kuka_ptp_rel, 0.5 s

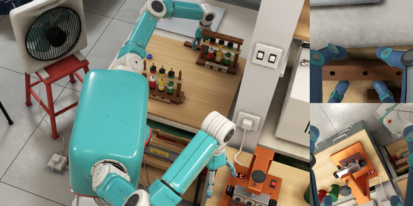R joints 147 78 -95 93 135 -115 -40, 349 -297 1197, 0 0 -100, 0 100 0, 126, tips 0 -73 123, 72 0 123, 0 72 123, -72 0 123. L joints 58 97 -79 65 -68 70 3, 381 707 780, 0 1 -100, 91 41 0, 54, tips 0 34 123, 33 0 123, 0 -34 123, -33 0 123. Torso joints 313. Base. Camera 203 -1029 2349, -2 65 -76, 100 6 3

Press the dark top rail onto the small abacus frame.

L: PTP_REL {A1 0.01, A2 -0.47, A3 -0.06, A4 -0.75, A5 -0.05, A6 0.54, A7 -0.30}
L: GRIP(41.1)
L: SET_thumb({thumb_x 0.0, thumb_y -7.9, thumb_z 0.0})
L: SET_index({index_x -8.9, index_y 0.0, index_z 0.1})
L: SET_middle({middle_x 0.0, middle_y 7.4, middle_z 0.1})
L: SET_ring({ring_x 7.6, ring_y 0.0, ring_z 0.7})
